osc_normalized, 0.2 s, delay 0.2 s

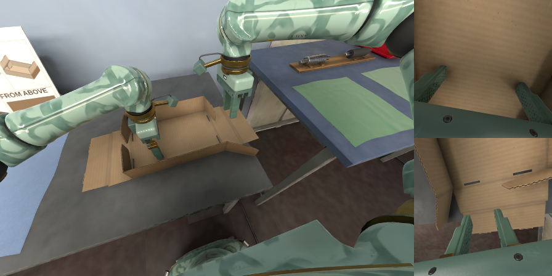R 516 -183 103, -12 0 -99, 99 4 -12, 35. L 533 61 15, 0 0 -100, -100 -3 0, 110. Base. Head -17 54. Camera 233 -22 399, 56 -17 -81, -29 -96 0

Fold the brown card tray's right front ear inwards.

[-0.205, 0.021, -0.023, 0.000, 0.065, -0.001, 0.60, 0.000, 0.000, 0.000, 0.000, 0.000, 0.000, -1.00, 0.000, 0.000, 0.000, 0.000, 0.000]
